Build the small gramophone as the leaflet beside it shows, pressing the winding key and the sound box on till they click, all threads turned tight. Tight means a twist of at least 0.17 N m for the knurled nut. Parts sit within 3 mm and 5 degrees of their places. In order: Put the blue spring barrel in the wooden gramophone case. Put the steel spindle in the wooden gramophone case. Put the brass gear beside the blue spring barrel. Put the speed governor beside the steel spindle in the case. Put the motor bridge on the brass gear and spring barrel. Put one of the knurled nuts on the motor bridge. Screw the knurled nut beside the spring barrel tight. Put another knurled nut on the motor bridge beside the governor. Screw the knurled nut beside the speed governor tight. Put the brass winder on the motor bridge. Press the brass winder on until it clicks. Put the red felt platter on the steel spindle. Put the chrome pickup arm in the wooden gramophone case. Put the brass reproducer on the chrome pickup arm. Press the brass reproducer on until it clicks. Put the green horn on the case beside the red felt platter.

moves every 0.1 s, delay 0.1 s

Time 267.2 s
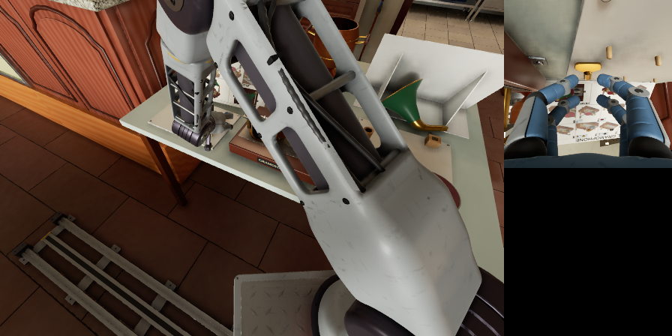C553 R474625405514556581401500517027t518479647i518522647m482521647r482479646e494508319 E497553

R502504510500501500500
R501502506
hold
hold
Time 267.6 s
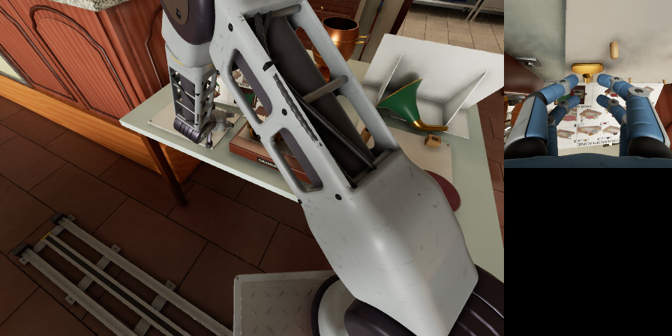C553 R475627410516556581402500519027t518479647i518522647m482521647r482479646e494511321 E497553

hold
R500501500
R500503500
R500505500
R500505500
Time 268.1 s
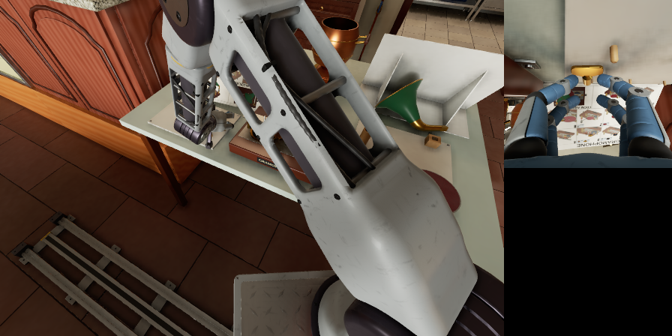C553 R475629410516556581402500519027t518479647i518522647m482521647r482479646e494512322 E497553

R500505500
R500506500
R500500500
hold
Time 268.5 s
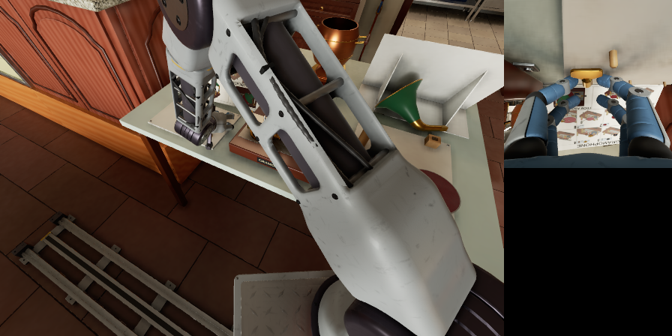C553 R475629410516556581402500519027t518479647i518521646m482521647r482479646e494512322 E497553

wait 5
R500500500t500502500i500499500m500498500r500501500
Rt500505500i500496500m500495500r500505500
Rt500505500
Rt500505500i500496500m500495500r500505500
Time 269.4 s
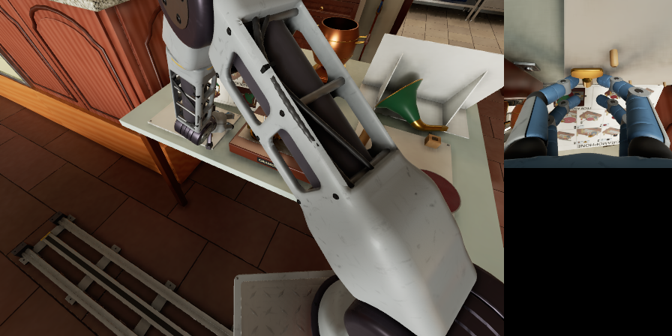C553 R475629410516556581402500519022t518482647i518520646m482519647r482481646e494512322 E497553

Rt500505500i500495500m500495500r500505500
Rt500505500m500495500r500505500
Rt500505500i500495500m500495500r500505500
Rt500501500i500499500m500495500r500505500
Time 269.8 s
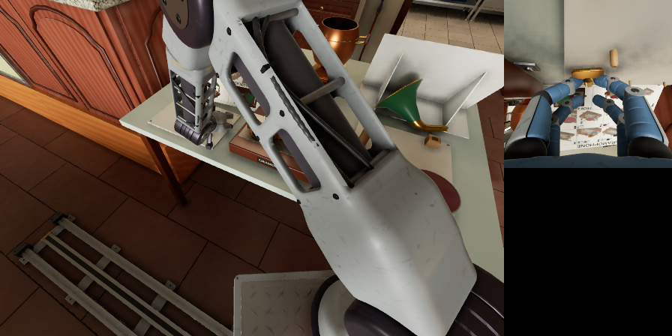C553 R475629410516556581402500519013t518487647i518516647m482513647r482487647e494512322 E497553

R500500500m500495500r500505500
Rm500495500r500505500
Rt500500499m500495500r500505500
Rt500503499i500498499m500498499r500501499
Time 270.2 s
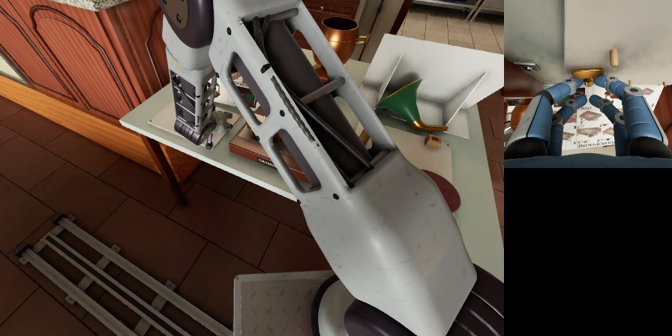C553 R475629410516556581402500519013t518487647i518516647m482508647r482492647e494512322 E497553

Rt500506498i500492497m500494497r500505497
Rt500507498i500491497m500493496r500506496
Rm500494497r500506497
hold
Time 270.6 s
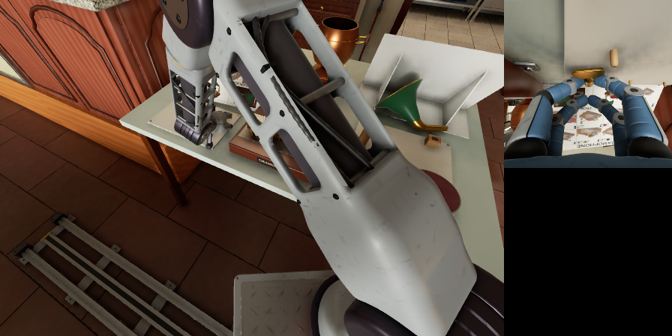C553 R475629410516556581402500519011t518488647i518515646m482506646r482493645e494512322 E497553

hold
R500493500
R500486500
R502477499496500501500
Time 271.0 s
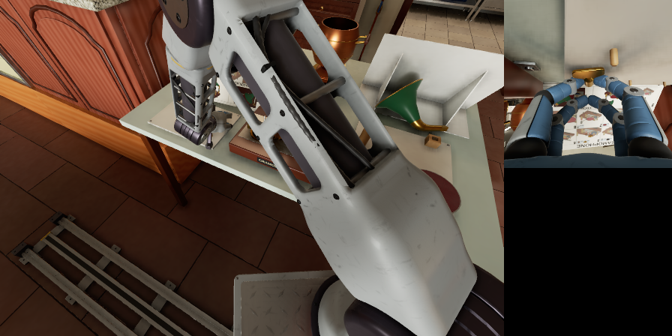C553 R475627410516556581402500519011t518488647i518515647m482506646r482493645e495510321 E497553

R505472498492501503500
R508471498488502505500i500491497r500506498
R509477498485502506500
R509479498484502507500
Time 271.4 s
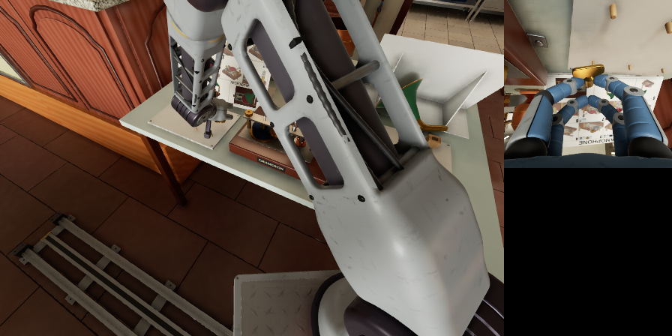C553 R477617409515565575402498521011t518488647i518515647m482506646r482493645e501501317 E497553

R509480497484502507500t500507497i500489496m500492496r500508496
R509481497485501507500t500508496i500488495m500491495r500510495
R509483498485501506500t500509496i500486495m500489495r500511495
R509485498485501506500t500510496i500484494m500488494r500512494
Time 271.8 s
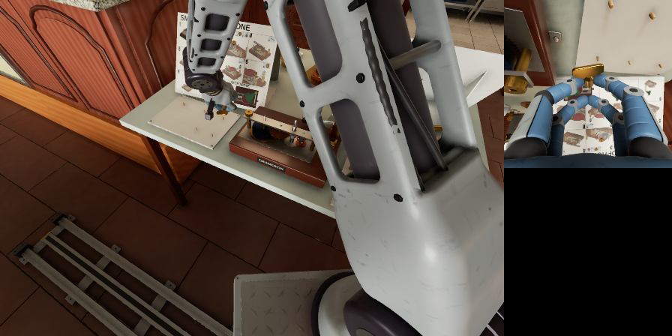C553 R481608407508583555403493524010t518489646i518515646m482506645r482494645e513491314 E497553

R509485497485501506500i500482492m500486493r500514493
R513485495482502507500t500509496i500485493m500488494r500512494
R518486494479503508500t500508497i500487495m500490496r500510496
R521486493477503509500t500510496i500485494m500488494r500512494
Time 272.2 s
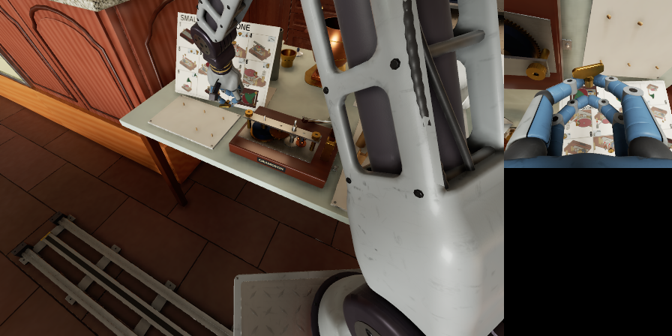C553 R486602405500594533405490529009t518489646i518514646m482505645r482494645e520489315 E497553

R527490490472503510500t500511495i500483493m500486493r500514493
R534495488468503510500
R537501488467504510500
R537504487467504510500
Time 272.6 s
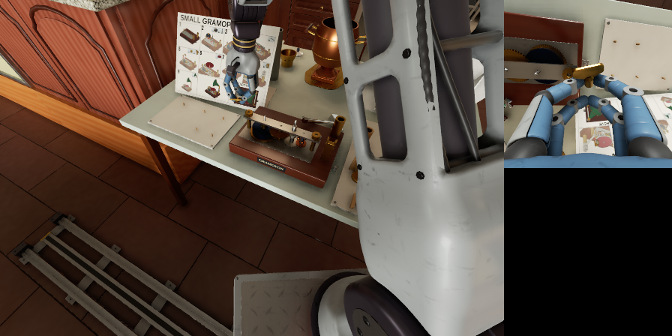C553 R498598400487599493408491538009t518489646i518514646m482505645r482494645e531495325 E497553

R536509487468503509500
R534513488471503507500
R526513491478502505500
R516508494486501503500
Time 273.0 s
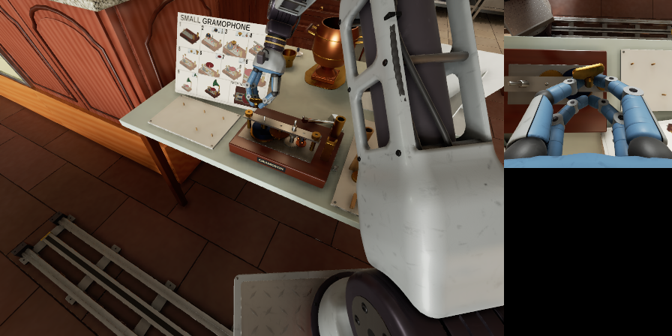C553 R513602393474585453411498545009t518489646i518514646m482505645r482494645e540509339 E497553

R507504497493501501500t500507497i500488495m500491496r500509496
Rt500504498i500492497m500495498r500505498
hold
hold
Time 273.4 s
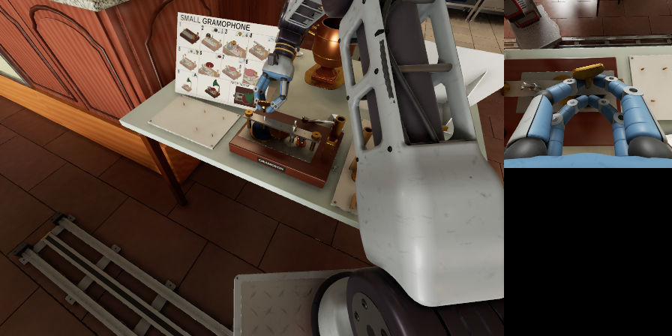C553 R515603392472580446411500546010t518488646i518514646m482506646r482494645e541512341 E497553

R500501500
R501503499499500500500
R501505499499500501500
R500506500
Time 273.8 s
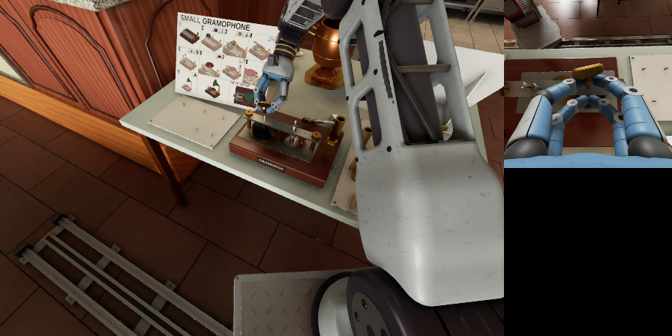C553 R516604392472579446411500546010t518488646i518514646m482506646r482494645e541513342 E497553

R500506500
R500506500499500501500
R501506499
R501506499
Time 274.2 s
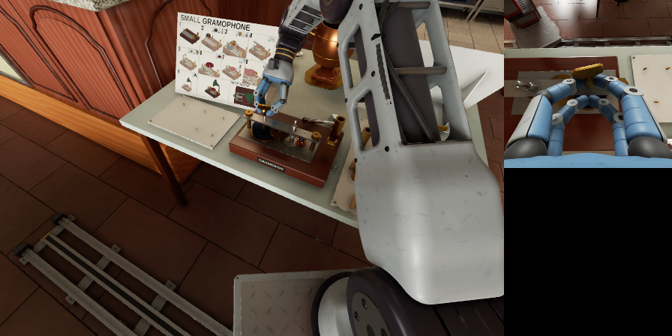C553 R516606392471578445411499546010t518488646i518514646m482506646r482494645e541515342 E497553

R500505500
R500506500
R500505500
R500505500
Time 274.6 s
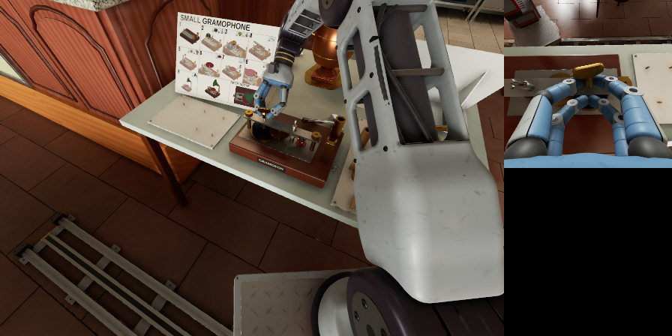C553 R516609392471578445411499546010t518488646i518514646m482506646r482494645e541516343 E497553

R500505500
Rt500506498i500491496m500493497r500507497
R500500500t500507498i500489496m500491496r500509496
R500499500t500508498
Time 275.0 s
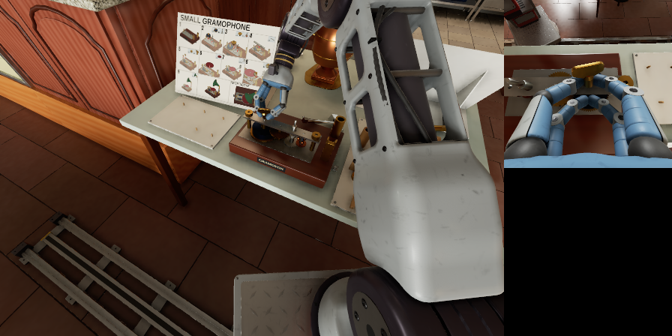C553 R516610392470578445411499546010t518488646i518514646m482506646r482494645e541516344 E497553

Rt500508497
hold
Ri500488496
hold
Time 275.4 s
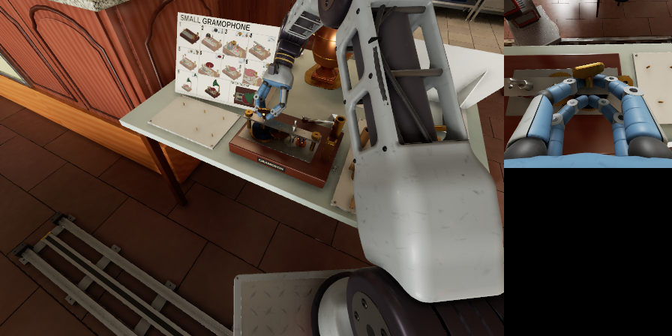C553 R516610392471578445411499546010t518489647i518514646m482506646r482494645e541516344 E497553

Rt500504498i500492497m500495498r500505498
hold
R501501501t500505498
R501501502
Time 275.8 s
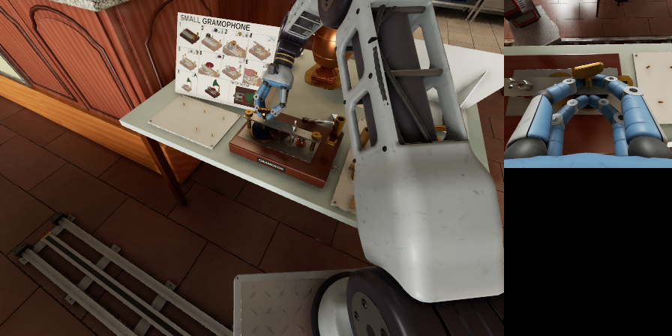C553 R516610392471578445411499546010t518488646i518514646m482506646r482494646e541516344 E497553

R501501502
R501500501
R501500501
hold
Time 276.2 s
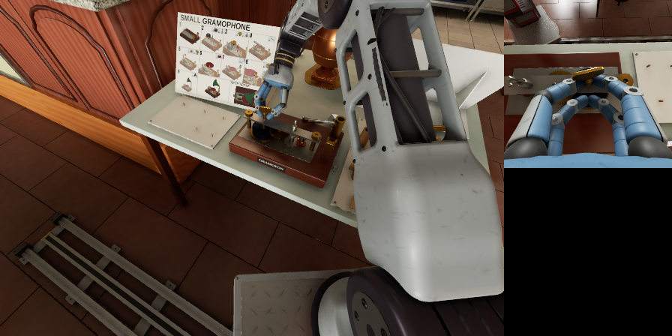C553 R516610392471578445411499546010t518488647i518514646m482506646r482494646e542517344 E497553

R500501500
hold
hold
hold
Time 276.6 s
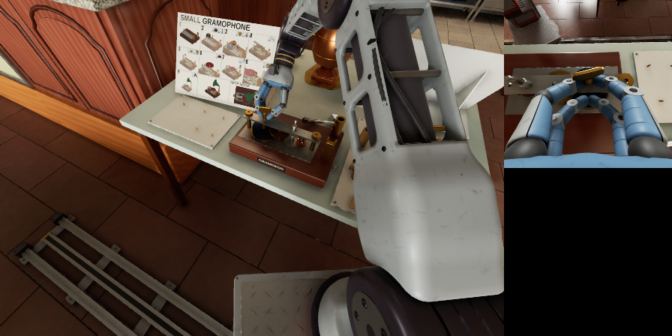C553 R516610392471578445411499546010t519488647i518514646m482506646r482494646e542517344 E497553

R500501501
R500503501
R501504500
hold
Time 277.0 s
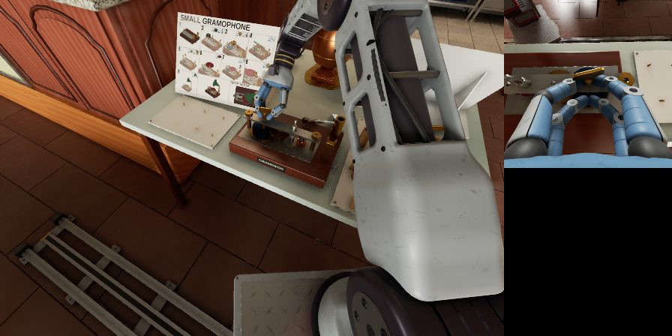C553 R516611393471578445411499546010t519488647i518514646m482506646r482494646e542518344 E497553

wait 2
Rt500503499i500496499m500497499r500503499
Rt500499500i500499500m500499500r500501500
Ri500501500m500501500r500499500
Rt500499500
Rt500499500i500501500m500501500r500499500
Rt500499500i500501500m500501500r500499500
Rt500495500i500505500m500505500r500495500
Rt500494500i500507500m500511500r500490500
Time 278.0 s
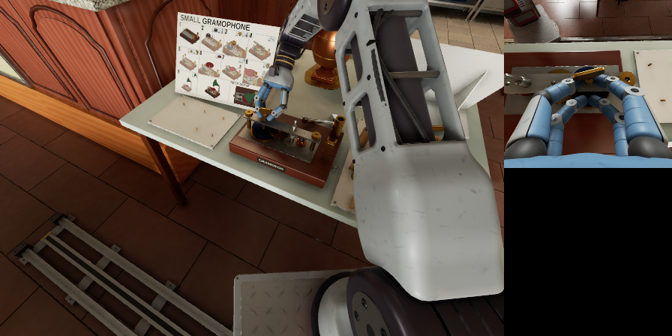C553 R516611393471578445411499546014t519486647i518516647m482508646r482492646e542518344 E497553

Ri500505500r500490500
Ri500502500
Ri500499500r500496501
Ri500498500
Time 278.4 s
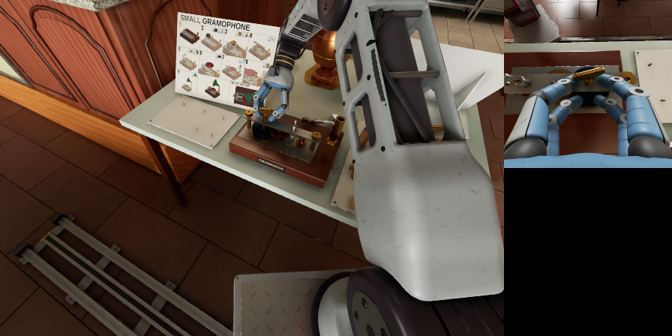C553 R516611393471578445411499546026t519480647i518522647m482517646r482482646e542518344 E497553

Ri500498500m500501501
Rm500501500
Ri500499500
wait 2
R501495504
R503489507500501500500t500502500i500498500m500499500r500501500
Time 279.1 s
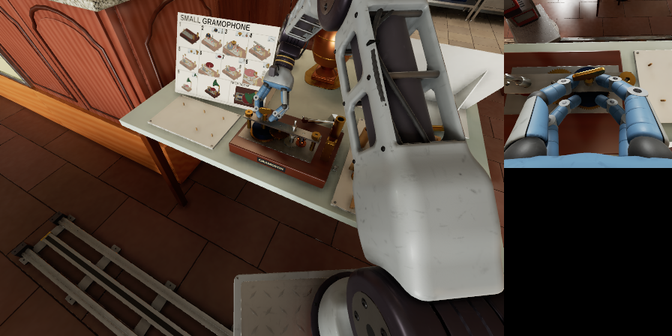C553 R516611393471578445411499546023t519480647i518520647m482519646r482481647e542518344 E497553

R505480509501506496500t500503499i500496499m500497499r500505499
R505473508502512491500t500507498i500490497m500491498r500510497
R503468504504519486500t500501500i500499500m500499500r500501500
R501469500506525482500i500502501m500502501r500497501
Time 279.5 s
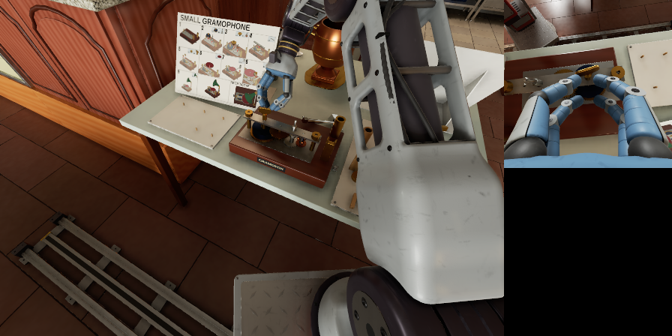C553 R518600396472583453421508561012t519485646i518513645m482514645r482487645e543510340 E497553

R499469497507528480500t500497501
R499472496506528479500
R499474492507528480500r500499500
R499479488508529482500
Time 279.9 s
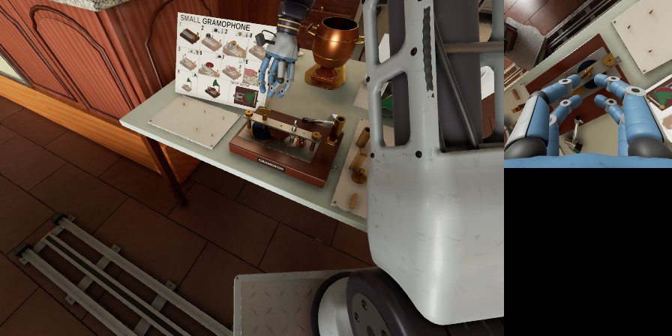C553 R518588395482594472458518589019t519482647i518517647m482518646r482482647e540493326 E497553

R499491483509530484500
R498506481510531486500
R499516486510529489500
R500521493510526491500
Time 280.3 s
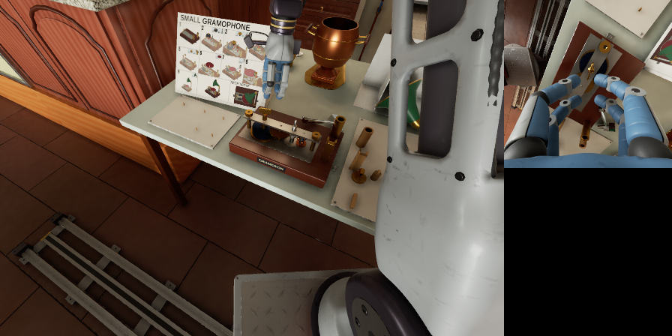C553 R518589389494599492504509600019t519482647i518517647m482518646r482482647e538482312 E497553

R500518497508519494500
R499510498505512497500
R500505499502506498500
hold
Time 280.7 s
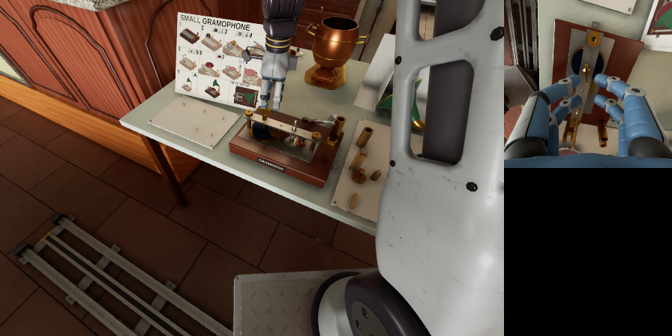C553 R518594388500600501525500597020t519482647i518517647m482518646r482482647e536481310 E497553

hold
hold
R499504500
R499508500
R500512500
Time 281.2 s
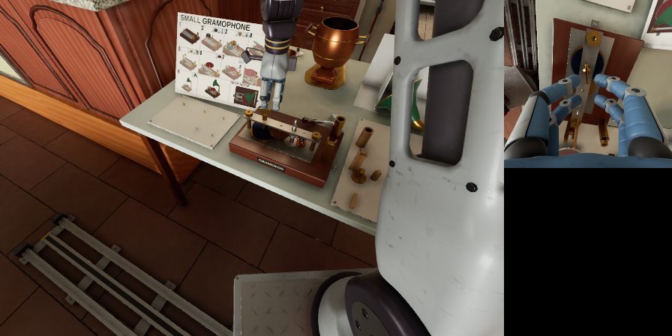C553 R518595388500600501525500597020t519482647i518517647m482518646r482482647e536482311 E497553

R500515500
R500514500499500500500
R500509500
R500504500
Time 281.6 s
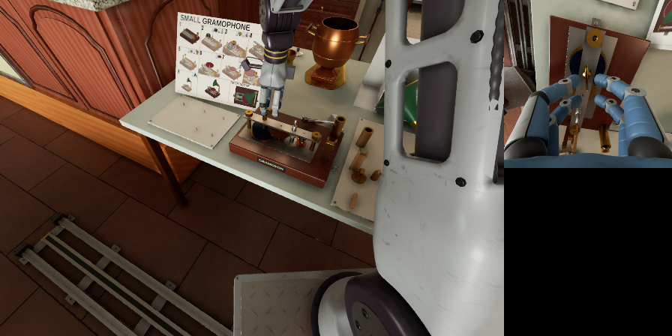C553 R518601388500600500525500597020t519482647i518517647m482518646r482482647e535483313 E497553

hold
Rt500502500i500498500m500499500r500502500
Rt500505500i500495500m500495500r500505500
Rt500505500r500505500
Rt500505500i500495500m500495500r500505500
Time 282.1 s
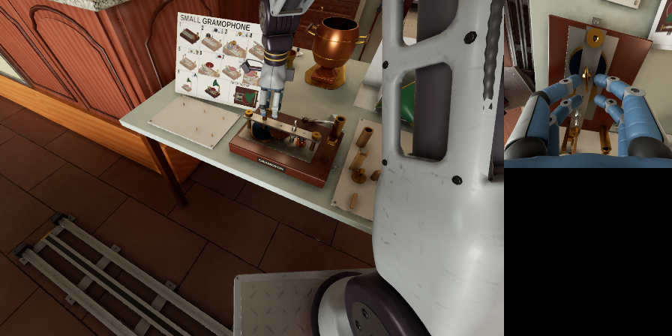C553 R518602388500600500525500597016t519484647i518516647m482517646r482484647e535484314 E497553

Rt500505500i500495500m500495500r500505500
Rt500505500i500495500m500495500r500505500
Rt500505500i500495500m500495500r500505500
Rt500501500i500495500m500495500r500506500
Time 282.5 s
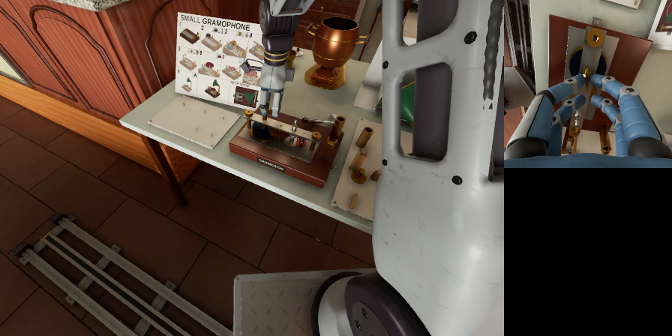C553 R518602388500600500525500597003t519491647i518509647m482510647r482490647e535484314 E497553

Rt500499500i500498500m500495500r500505500
Rt500509496i500489495m500490496r500510495
Rt500524486i500469480m500471481r500529480
Rt500536475i500455462m500457463r500543462
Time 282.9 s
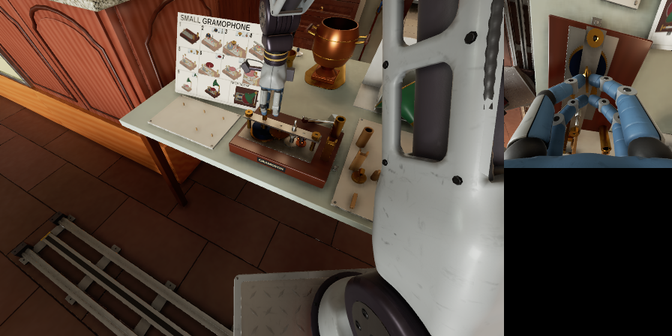C553 R518602388500600500525500597000t519492647i518507647m482506647r482495646e535484314 E497553

Rt500537472i500452456m500454457r500545457
R500500500500501500500t500536473m500455458r500545458
R500500499500506500500m500456459r500544459
R500500498500512500500t500535474
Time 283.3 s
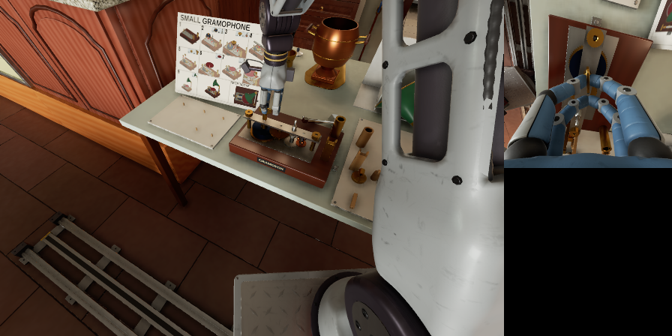C553 R518602388500600500525500597000t519494645i518507646m482505645r482496645e535484314 E497553

R499500498500515500500
R499500498500514500500
R499500499500509500500
hold
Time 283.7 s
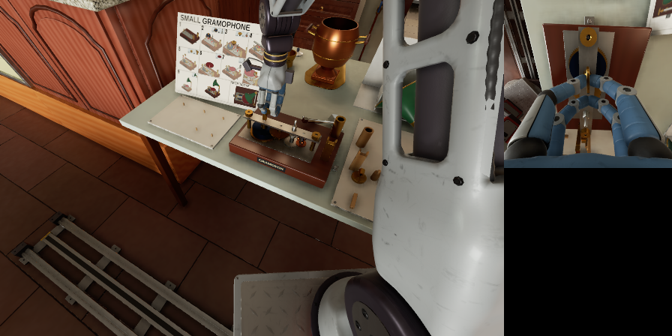C553 R518602387500600500545500589000t519494645i518507646m482505645r482496645e535483313 E497553

hold
hold
R500501500
R500503500
R500504500
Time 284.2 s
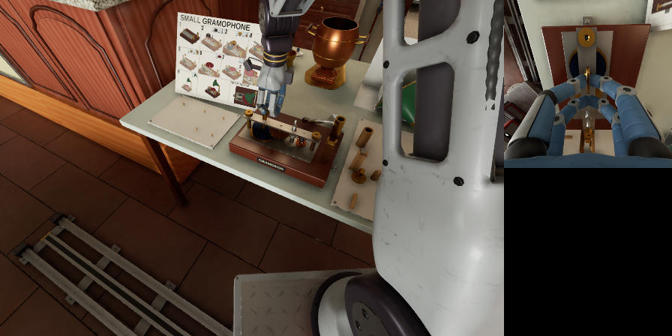C553 R518602387500600500546500589000t519494645i518507646m482505645r482496645e535483313 E497553

R501505500
R501506500
R500507500
R500508500
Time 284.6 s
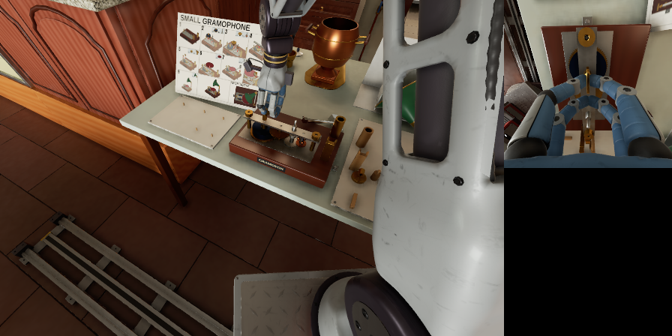C553 R518602387499600500546500589000t519494645i518507646m482505645r482496645e535484313 E497553

R500509500
R501510500
R501511500
R501512500
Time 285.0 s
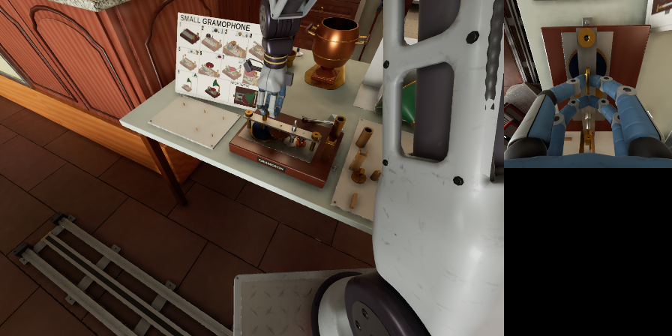C553 R518603387499600501546500589000t519494645i518506645m482505645r482496645e535484314 E497553

R500513500
R500501501500500500500
R500500501499500499500
R500502501
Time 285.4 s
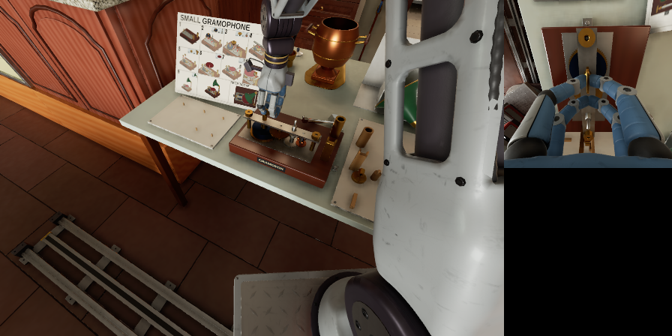C553 R518602387498600501546500589000t519494645i518506645m482505645r482496645e535483313 E497553

hold
hold
hold
R500500500
hold
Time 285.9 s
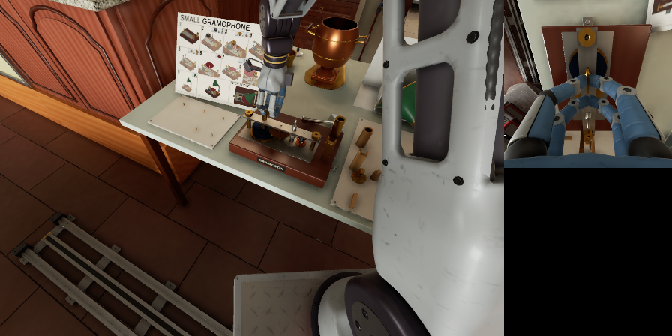C553 R518602387499600500546500589000t519494645i518506646m482505645r482496645e535483313 E497553

hold
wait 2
R500500500
Rm500457459r500543459
Ri500453458
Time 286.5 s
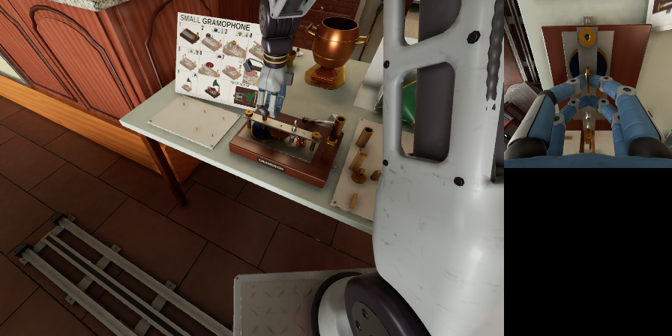C553 R518602387499600500546500589000t519494645i518506646m482505645r482496644e535483313 E497553

Rm500458460r500542460
Rt500524485i500465476m500470477r500530477
Rt500506497i500491496m500494496r500506496
Rt500499500i500501500m500504500r500496500
Rt500499500m500505501r500495501
Rr500495501
Rt500500499i500500499r500497500
